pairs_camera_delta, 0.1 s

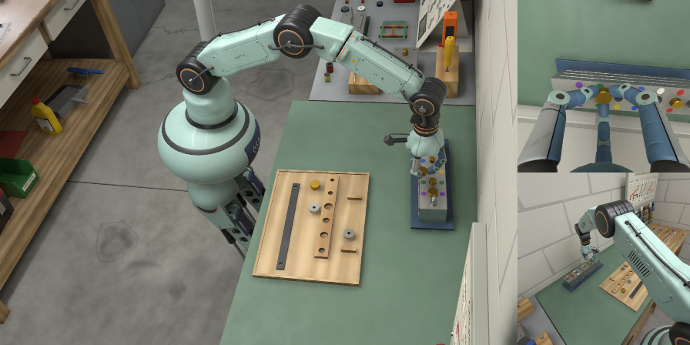R 439 -7 1503, 15 68 72, 58 -65 49, 19, tips 0 -17 146, 15 9 146, -16 9 146. Base. Camera 1270, -16 -67 -72

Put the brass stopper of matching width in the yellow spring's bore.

position x=+29 y=-16 z=+15 rotation rx=+0.8 ry=+1.8 rz=+1.6 grip=-15 thumb thumb_x=+0 thumb_y=+9 thumb_z=-4 index index_x=-12 index_y=-7 index_z=-6 middle middle_x=+12 middle_y=-7 middle_z=-6 | base forward=+0 left=+0 turn_left=+0.0
